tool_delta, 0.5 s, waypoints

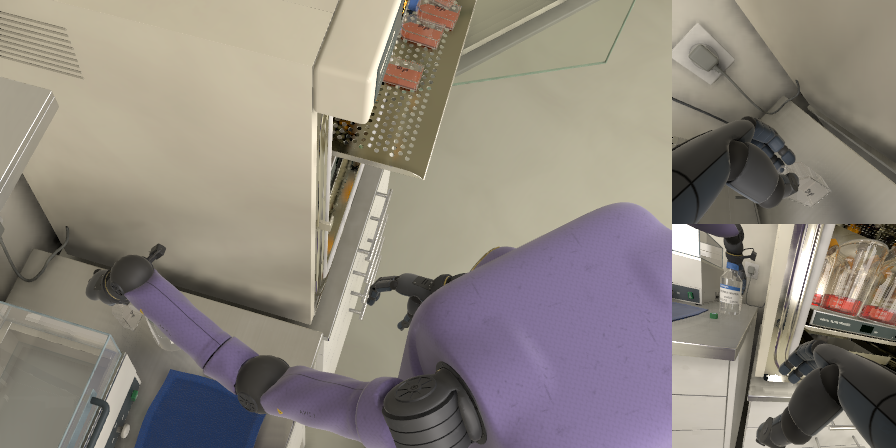R 148 1584 664, -45 86 -25, -73 -19 65, 60, tips 17 2 106, 26 78 107, 7 78 107. L -364 1506 651, 13 99 -5, 92 -14 -35, 9, tips 18 -29 104, 26 -54 106, 7 -54 106. Camera 2505, 2 88 48, 100 -3 0

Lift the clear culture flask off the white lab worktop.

R500500500500500500499t500500499i500500500m500500500 L499504473500500501491t498496499i500505498m500503499
